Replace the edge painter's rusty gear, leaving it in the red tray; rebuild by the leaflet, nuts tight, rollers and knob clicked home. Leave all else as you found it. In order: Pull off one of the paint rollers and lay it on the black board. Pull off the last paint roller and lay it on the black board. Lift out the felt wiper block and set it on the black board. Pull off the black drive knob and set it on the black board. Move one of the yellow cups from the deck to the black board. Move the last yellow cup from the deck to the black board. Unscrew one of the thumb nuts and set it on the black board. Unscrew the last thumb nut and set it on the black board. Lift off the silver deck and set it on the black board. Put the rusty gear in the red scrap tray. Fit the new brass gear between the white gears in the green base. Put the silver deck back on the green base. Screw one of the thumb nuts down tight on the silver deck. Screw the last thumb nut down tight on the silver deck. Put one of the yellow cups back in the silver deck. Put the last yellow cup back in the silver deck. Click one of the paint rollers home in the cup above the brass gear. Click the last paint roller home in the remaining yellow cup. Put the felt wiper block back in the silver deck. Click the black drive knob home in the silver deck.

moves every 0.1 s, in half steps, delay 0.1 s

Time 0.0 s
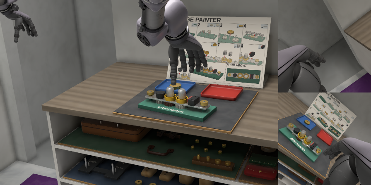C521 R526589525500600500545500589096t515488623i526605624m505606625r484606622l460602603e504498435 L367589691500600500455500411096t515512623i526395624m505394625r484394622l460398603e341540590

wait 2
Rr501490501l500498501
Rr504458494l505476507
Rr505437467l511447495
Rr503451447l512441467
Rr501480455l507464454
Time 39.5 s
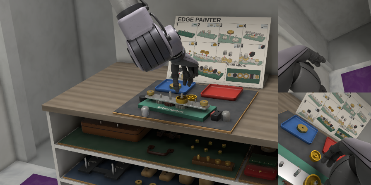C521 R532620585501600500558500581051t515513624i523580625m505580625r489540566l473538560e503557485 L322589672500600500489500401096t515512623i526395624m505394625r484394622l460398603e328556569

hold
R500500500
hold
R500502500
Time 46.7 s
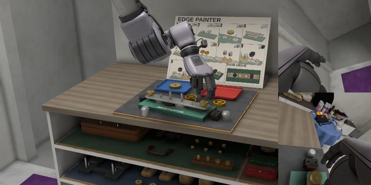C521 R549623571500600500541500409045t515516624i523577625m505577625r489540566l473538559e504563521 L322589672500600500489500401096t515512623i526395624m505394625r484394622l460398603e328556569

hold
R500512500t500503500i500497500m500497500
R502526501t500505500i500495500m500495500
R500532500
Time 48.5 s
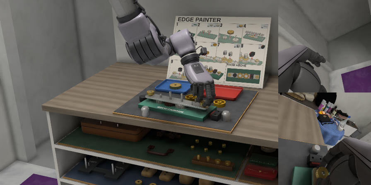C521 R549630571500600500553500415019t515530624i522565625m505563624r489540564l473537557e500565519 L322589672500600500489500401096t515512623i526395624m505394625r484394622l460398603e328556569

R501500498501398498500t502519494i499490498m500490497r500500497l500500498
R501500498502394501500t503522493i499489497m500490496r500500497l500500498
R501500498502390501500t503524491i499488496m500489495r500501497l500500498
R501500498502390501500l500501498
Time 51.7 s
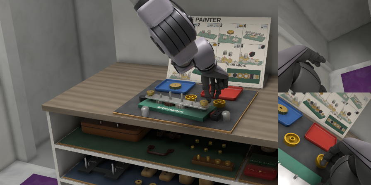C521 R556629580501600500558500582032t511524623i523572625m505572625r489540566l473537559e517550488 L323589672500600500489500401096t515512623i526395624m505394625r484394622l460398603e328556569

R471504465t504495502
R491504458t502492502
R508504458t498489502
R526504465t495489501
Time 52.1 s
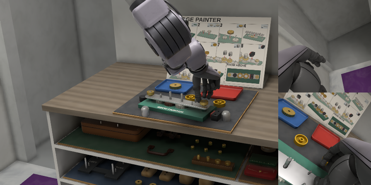C521 R549629577500600501558499581028t521528624i523572625m505572625r489540566l473537559e515549483 L322589672500600500489500401096t515512623i526395624m505394625r484394622l460398603e328556569

R542504475t492492501
R543500504t492499500
R532498529t497503499
R507500542t500504499
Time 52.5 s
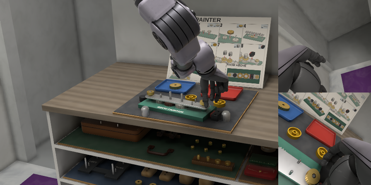C521 R557629573500600500558500581040t514517625i523572625m505572625r489540566l473537559e520546484 L323589672500600500489500401096t515512623i526395624m505394625r484394622l460398603e328556569

R487500540t502505499
R466500527t503504500
R453500512
R456504487t505498501
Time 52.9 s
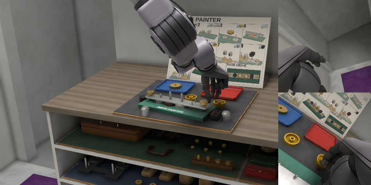C521 R556629580501600500558500582032t511525623i523572625m505572625r489540566l473537559e517550488 L323589672500600500489500401096t515512623i526395624m505394625r484394622l460398603e328556569

R470506467t504494501
R491504458t502492501
R504504457t499490502
R510504469t496490501
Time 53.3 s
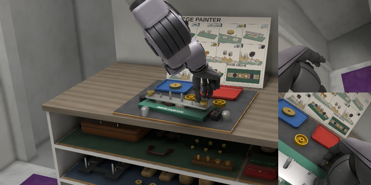C521 R549629577500600500558499581030t520527623i523572625m505572625r489540566l473537559e515549484 L322589672500600500489500401096t515512623i526395624m505394625r484394622l460398603e328556569

Rt493493501
R503500497t494498500
Rt498503500
hold
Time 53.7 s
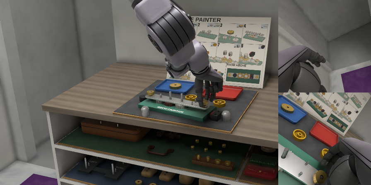C521 R551629573500600500558500581040t514517625i523572625m505572625r489540566l473537559e517547481 L322589672500600500489500401096t515512623i526395624m505394625r484394622l460398603e328556569

Rt501504499
R510500497
R526500493t501503499
R538498502
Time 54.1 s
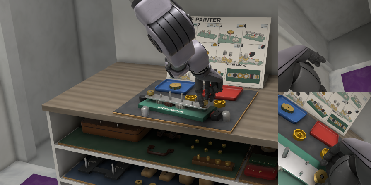C521 R552630572500600500558500581038t515519624i523572625m505572625r489540566l473537559e518546481 L322589672500600500489500401096t515512623i526395624m505394625r484394622l460398603e328556569

R539498522t500505500
R520500538
R497500546t500503500
R475498537
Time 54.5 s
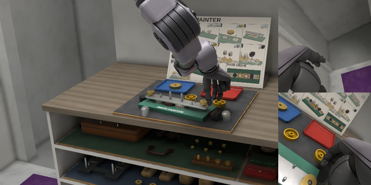C521 R558630575500600500558500581036t514521624i523572625m505572625r489540566l473537559e520547485 L323589672500600500489500401096t515512623i526395624m505394625r484394622l460398603e328556569

R460500521t503502500
R457502496t504499500
R463504473t504496501
R480504462t502493501
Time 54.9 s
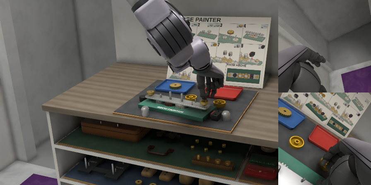C521 R551629580500600500558499582027t516529623i523572625m505572625r489540566l473537559e515550486 L322589672500600500489500401096t515512623i526395624m505394625r484394622l460398603e328556569

R498504456t500490502
R518504460t496488502
R536502467t494489502
R546500488t492495500
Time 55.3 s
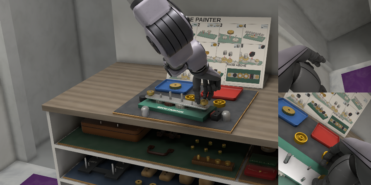C521 R551629573500600500558500581039t521518625i523572625m505572625r489540566l473537559e518546481 L322589672500600500489500401096t515512623i526395624m505394625r484394622l460398603e328556569

R540498518t494501499
R518502537t499504499
R496500543
R475498536t503505500
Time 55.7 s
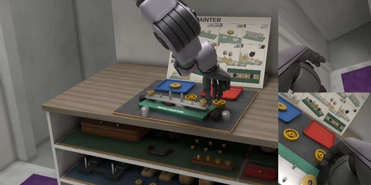C521 R558629575500600500558500581040t512517624i523572625m505572625r489540566l473537559e520546485 L323589672500600500489500401096t515512623i526395624m505394625r484394622l460398603e328556569

R460500521t504504500
R452500501t507501501
R462504477t506496501
R483504461t502494501
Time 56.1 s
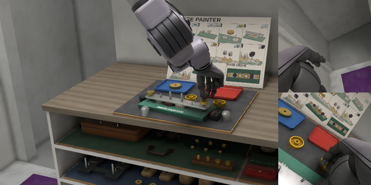C521 R551629580500600500558499582030t517527624i523572625m505572625r489540566l473537559e515550486 L322588672500600500489500401096t515512623i526395624m505394625r484394622l460398603e328556569

R501504458t500494501
R506500464t496502500i500497500m500497500
R501498470t495501500i500496500m500496500
R494496483i500496500m500496500
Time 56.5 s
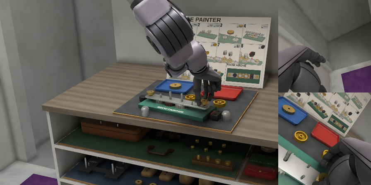C521 R550629573500600500558500581036t519520625i523571625m505571625r489540566l473537559e516547481 L322589672500600500489500401096t515512623i526395624m505394625r484394622l460398603e328556569

Ri500496500m500496500
Ri500496500m500496500
Ri500496500m500496500
R501500498500486500500i500496500m500496500
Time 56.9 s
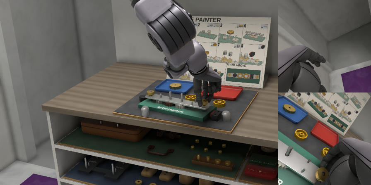C521 R549629571500600500558500581028t515522625i522566625m505566625r489540566l473537559e517546479 L322589672500600500489500401096t515512623i526395624m505394625r484394622l460398603e328556569

R501500498500460500500i500501500m500496500
R501500496500442500500t500504500i500499500m500499500
R501500496500436500500t500511498i500495499m500497499r500500499l500500499
R499500497499432502500t501518496i499491498m500494497r500500497l500500497
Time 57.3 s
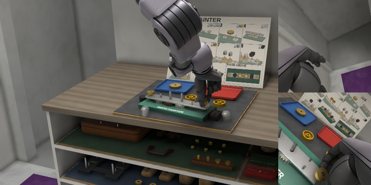C521 R549629571500600500533500594025t515524625i522565626m505563625r489540566l473537559e523540480 L323589672500600500489500401096t515512623i526395624m505394625r484394622l460398603e328556569

R501500498499432502500t502520494i499489497m500491496
R501500498500436500500t502517494i499489496r500500497l500500497
R501500498498438499500t502519494i499486496m500489496r500500497l500500498
R501500498498434499500l500500498
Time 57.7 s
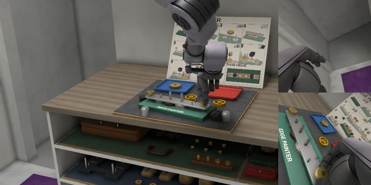C521 R549629571501600501487500599019t515529623i522564625m505562625r489540562l473537556e534531486 L322589672500600500489500401096t515512623i526395624m505394625r484394622l460398603e328556569

R501498498497428501500m500490496r500500497l500500498
R499498497499426502500
R501498498499428502500r500501497l500501498
R501496498499438502500
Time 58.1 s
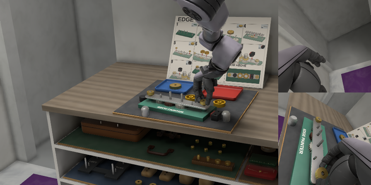C521 R549629571501600500446500584019t515529624i522564626m505561625r489540559l473537554e537531494 L322589672500600500489500401096t515512623i526395624m505394625r484394622l460398603e328556569

R501492498497464501500
R501488498r500501499l500501499
hold
hold
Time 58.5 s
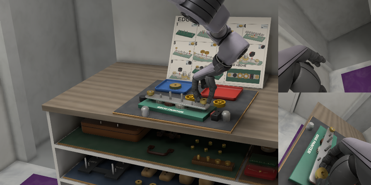C521 R549627571500600500424500565019t515529624i522564626m505561625r488542557l473539552e537533499 L322589672500600500489500401096t515512623i526395624m505394625r484394622l460398603e328556569

Rt503519494r500501499l500501499
hold
hold
R501496498
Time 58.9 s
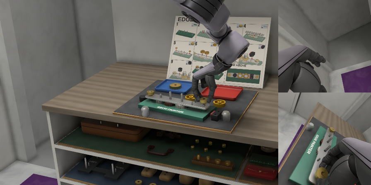C521 R549627571500600500424500566019t515529624i522564626m505561625r488543556l472540551e537533499 L322589672500600500489500401096t515512623i526395624m505394625r484394622l460398603e328556569

R501492498
R503486499
R506482500500506500500
R518482503500526500500
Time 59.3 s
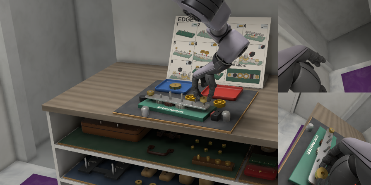C521 R549626571500600500424500566019t515529624i522564626m505561625r488543556l472540551e538532499 L322589672500600500489500401096t515512623i526395624m505394625r484394622l460398603e328556569

R534488507500550500500
R550498511500574500500
R562508511500586500500
R564520512502590501500
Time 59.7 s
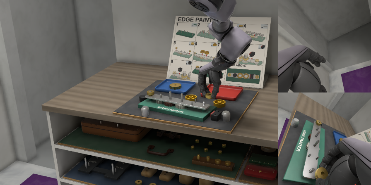C521 R557624572500600499456501590019t515529624i522564626m505561625r488543556l472540551e541525495 L322589672500600500489500401096t515512623i526395624m505394625r484394622l460398603e328556569

R558528512503586499500
R548536510501582498500
R535540509501576498500
R523542507503568497500
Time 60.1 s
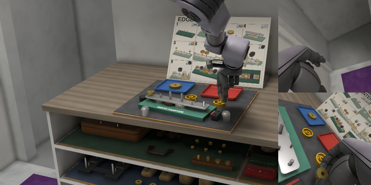C521 R568629574499600499508501600019t515529624i522564626m505561625r488543556l472540551e535533492 L322589672500600500489500401096t515512623i526395624m505394625r484394622l460398603e328556569

R511540504501558496500
R506536502501540498500
R503528503
R501520503m500492497
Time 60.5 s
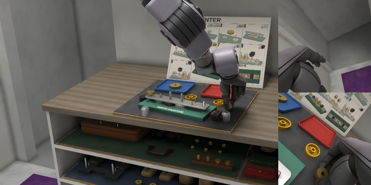C521 R571637575499600500548500588019t515529624i522564626m505561625r488543556l472540551e522548494 L322589672500600500489500401096t515512623i526395624m505394625r484394622l460398603e328556569

R500512500
R500508500
hold
hold
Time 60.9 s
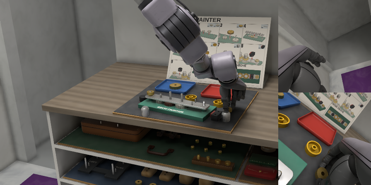C521 R571639575500600500548500588019t515529624i522564626m505561625r488543556l472540551e521549495 L322589672500600500489500401096t515512623i526395624m505394625r484394622l460398603e328556569

hold
Rt501510497i499493498m500496498
R500504500t500499500i500499500m500499500
Ri500501500m500501500
R499502497
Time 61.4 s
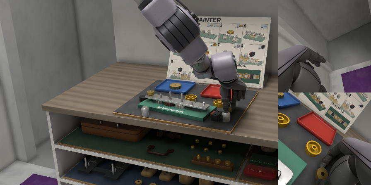C521 R571639575500600500548500588021t515526624i522564626m505561625r488543556l472540551e521549495 L322589672500600500489500401096t515512623i526395624m505394625r484394622l460398603e328556569

R499496497t500501500i500501500m500502500
R500488500t500499500i500501500
R500478500t500496500i501505500m500505500
R499470502500504500500t500498500i500503500m500504500r500499503l500499502
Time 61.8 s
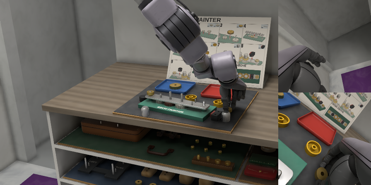C521 R571638575500600500548500588024t515525624i522566626m505563625r488543556l472540551e522548494 L322589672500600500489500401096t515512623i526395624m505394625r484394622l460398603e328556569

R490462505498518499500t500496500i500505500m500506500r500498504l500499504
R475456510500534500500t500494500i501506499m500508500r500499505l501498505
R450456519500552500500t500492500i501508499m500509500r500499506l500499505
R428458530500566500500t500495500r500499505l500499504
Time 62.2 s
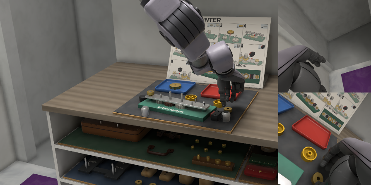C521 R569631576500600500558500581035t515521624i523572626m505570625r488541560l473539555e523546490 L322589672500600500489500401096t515512623i526395624m505394625r484394622l460398603e328556569

R416466538500574500500t500499500r500499504l500500503
R411474541500574500500
R408480539500574500500l500500501
R403484540500576500500r500500501
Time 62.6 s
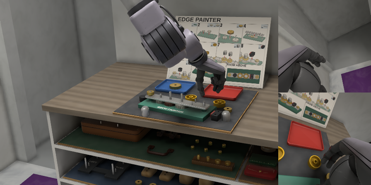C521 R554624582500600500590500544045t515517624i523577625m505577625r489540565l473538559e510557494 L322589672500600500489500401096t515512623i526395624m505394625r484394622l460398603e328556569

R403490540497574501500
R402492542497574501500
R404496542497574501500
R404498542497574501500
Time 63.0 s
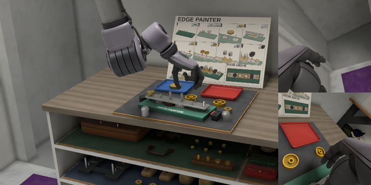C521 R534621590500600501600500492045t515517624i523577625m505577625r489540566l473538559e486569513 L322589672500600500489500401096t515512623i526395624m505394625r484394622l460398603e328556569

R402500543497574501500
R402502542499572502500
R413506535499572502500
R428508530497568501500
